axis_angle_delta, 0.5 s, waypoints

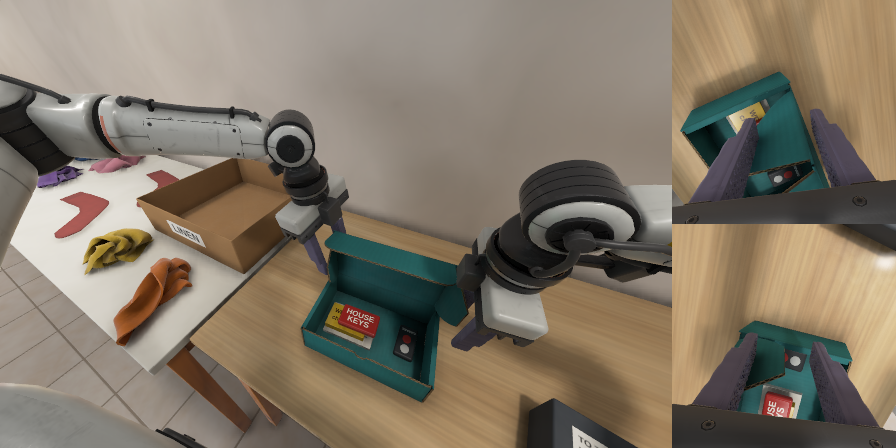R 406 -95 152, 17 0 -99, -99 -1 -17, 56. L 460 155 164, 16 -16 -97, 94 -27 20, 56. Base. Camera 151 31 510, 74 28 -61, 36 -93 0

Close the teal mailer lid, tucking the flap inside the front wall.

right position: -0.9 2.3 -0.2; rotation: -0.03 0.34 -0.94 0.2; gripper: 5.6
left position: 0.0 0.0 0.0; rotation: -0.23 0.97 -0.12 0.2; gripper: 5.6
base: 0.0 0.0 0.0
